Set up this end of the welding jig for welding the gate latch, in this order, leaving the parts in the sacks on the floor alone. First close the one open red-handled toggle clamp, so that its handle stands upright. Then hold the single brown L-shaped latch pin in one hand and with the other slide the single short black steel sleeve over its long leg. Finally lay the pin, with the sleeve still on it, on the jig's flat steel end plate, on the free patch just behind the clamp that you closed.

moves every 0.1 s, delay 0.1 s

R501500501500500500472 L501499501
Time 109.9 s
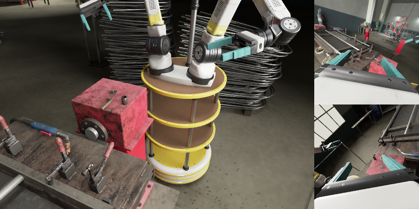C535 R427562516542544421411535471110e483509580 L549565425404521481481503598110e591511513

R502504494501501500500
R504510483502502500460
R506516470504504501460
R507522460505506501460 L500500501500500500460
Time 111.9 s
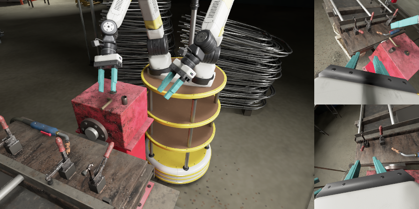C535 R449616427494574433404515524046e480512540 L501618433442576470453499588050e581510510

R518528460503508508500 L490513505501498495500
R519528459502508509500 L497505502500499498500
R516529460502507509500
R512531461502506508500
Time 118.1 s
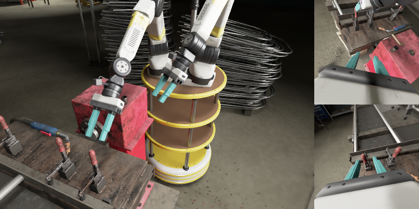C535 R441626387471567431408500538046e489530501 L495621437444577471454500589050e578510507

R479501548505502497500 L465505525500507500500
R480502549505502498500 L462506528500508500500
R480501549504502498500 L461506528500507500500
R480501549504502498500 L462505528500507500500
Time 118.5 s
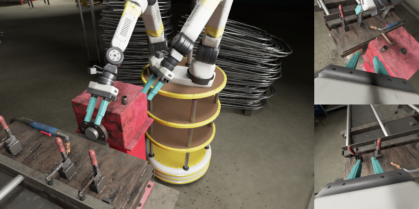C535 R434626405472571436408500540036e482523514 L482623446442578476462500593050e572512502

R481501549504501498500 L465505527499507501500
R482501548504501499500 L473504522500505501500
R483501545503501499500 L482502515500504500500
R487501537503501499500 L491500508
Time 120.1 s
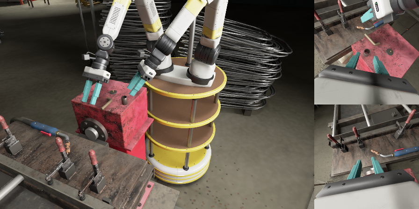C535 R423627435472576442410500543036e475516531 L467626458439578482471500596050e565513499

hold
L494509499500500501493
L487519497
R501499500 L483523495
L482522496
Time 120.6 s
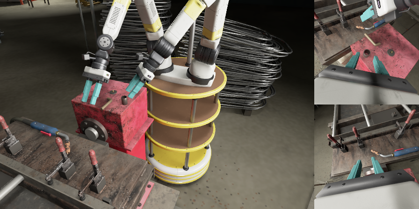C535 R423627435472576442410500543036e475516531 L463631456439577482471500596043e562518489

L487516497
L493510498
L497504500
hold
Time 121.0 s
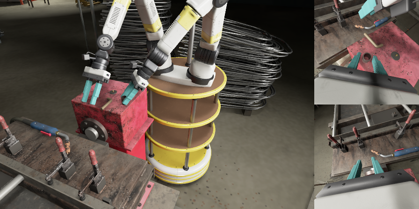C535 R423626434472576442410500543036e476516531 L457638455439577482472500596043e559522482

hold
L501499500500500500460
L501499500500500500460
L501499501500500500460
hold
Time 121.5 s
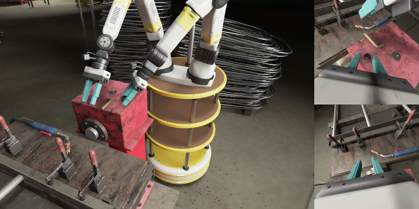C535 R423627435472576442410500543036e476516531 L457638455439577482472500596043e558522482

hold
L500499501500500500472
hold
L501499501
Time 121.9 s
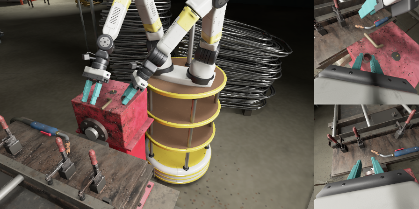C535 R423627435472576442410500543036e476516531 L457638455439577482471500596028e558522483

hold
hold
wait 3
L501487500
L501476496501500500500
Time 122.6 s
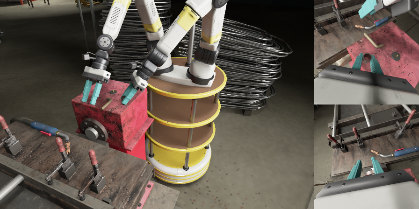C535 R423627434472576442410500543036e476516531 L457636455439577482471500596028e558520485

L501477481507498501500e493491519
R502500503 L501484464512496503500e493503496
R508500510 L502493452515495503500e492513479
R516500522 L502496450516495504500e491518471
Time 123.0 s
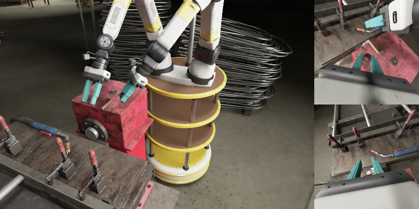C535 R423627435472576442410500543036e475515533 L457629444438578489468487594028e555520487

R524499534500499500500 L503496450517495504500e491522467
R529500542501498500500 L502495450517494504500
R532501545 L503496450516494504500
R532503543501499499500 L504496453515495504500
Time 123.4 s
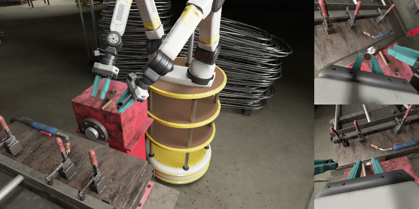C535 R434626450473577442409499541036e476511550 L457628422435575504462462584028e551530473

R526503535 L504496462512496504500
R519503525 L503497474509496503500
R510502514 L501498487
hold
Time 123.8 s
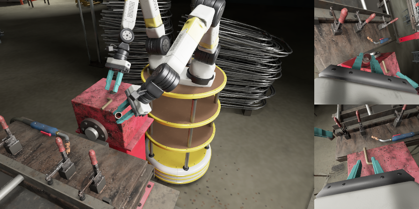C535 R444627463474577442409500541036e480509559 L459627407431571513459447574028e549539464

hold
R501500501500499500500
R501500501
hold
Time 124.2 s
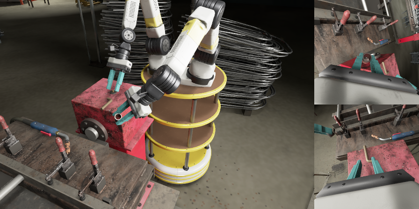C535 R444627463474577442408500540036e480509559 L458627406431571513459447574028e549539464

hold
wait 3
L500498500
hold
L500499501
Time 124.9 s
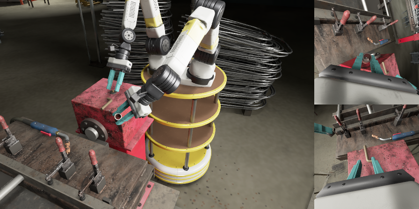C535 R444627463474577442408500540036e480509559 L458626406431571512459447574028e549539464

hold
hold
R497509495500500500492
R495518488
R494522484
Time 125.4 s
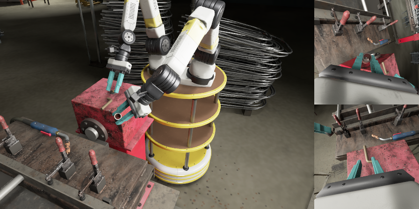C535 R443632461474577442408500540036e476510554 L458626406431571512459447574028e549539464

R494521484
R496516488
R498509493
hold
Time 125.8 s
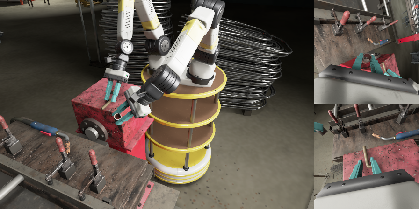C535 R441639455475577442408500540028e468514545 L458626406431571512459447574028e549539464

R500500500
hold
R500499501500500500472
hold
hold
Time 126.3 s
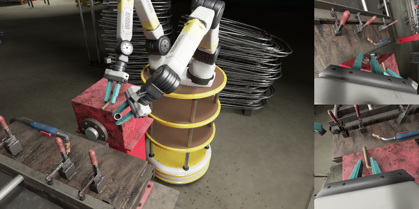C535 R441639455475577442408500540024e468514545 L458626406431571513459447574028e549539464

R501500501
hold
hold
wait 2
R501489501
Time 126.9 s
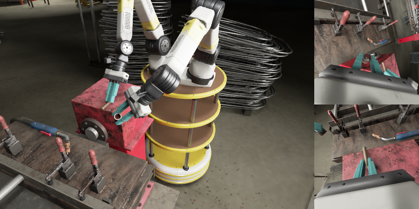C535 R441639455474577442408500540013e468514545 L458626406431571512459447574028e549539464

R501478498500498500500 L501499501501500500500
R503478485499493500500 L501499500504499501500
R505486472498487501500 L501499498508498502500
R505494467498484501500 L500499496512496503500
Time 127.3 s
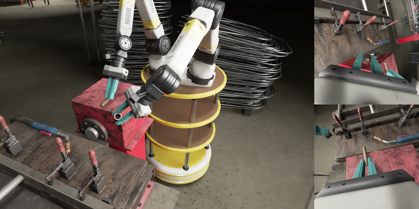C535 R442632449480577439405500530013e470513547 L458626405430570516458442570028e549541462

R505497468497483500500 L500499495515495504500
R505498471496483500500 L500498495517495504500
R505498475495483500500 L500498494517495504500
R505498478494483499500 L500497494517495504500
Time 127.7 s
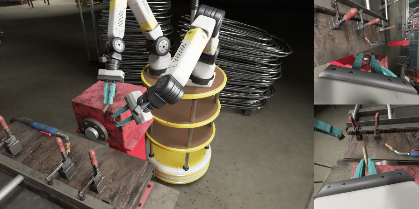C535 R444631436496574433400500505013e454520546 L458626403425561526457425551028e549549456

R504497480494483499500 L500497493517495505500
R504497483494483499500 L500497493517495505500
R505497485494483499500 L500497493517495504500
R504497488494483498500 L501497492516495504500
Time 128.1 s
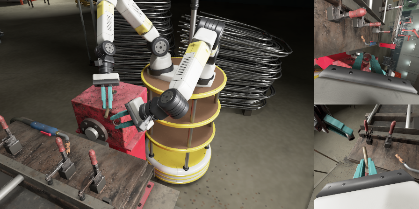C535 R445631428513569429401501483013e436533549 L458625400420550534458414529028e549559449

R504496489494484498500 L501497492515495504500
R506495487494485498500e466539500 L501497494513496504500
R509495484494487499500 L500497497509497503500
R509495484496493499500 L501498498505498501500
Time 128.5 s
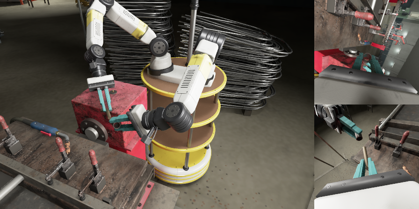C535 R447629422531563429408501461013e422548549 L457624396416539538461408508028e550566445

R509494485
R506496490
R504498496
hold
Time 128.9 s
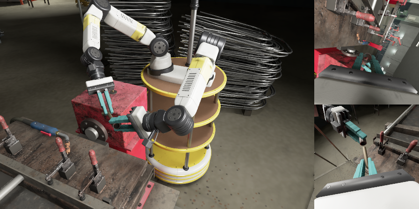C535 R450628416534561429410500457013e422549546 L457624396415537538462408505028e550567445

hold
hold
L499501505
L497502509
L495502512
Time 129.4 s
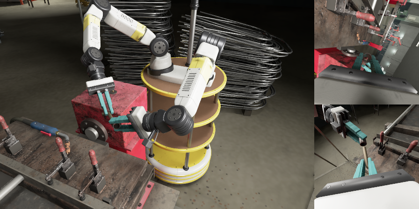C535 R450628416534561429410500457013e422549546 L457625397415537538462408505028e550566446

L495502513
L494503514
L494503515
L493503516
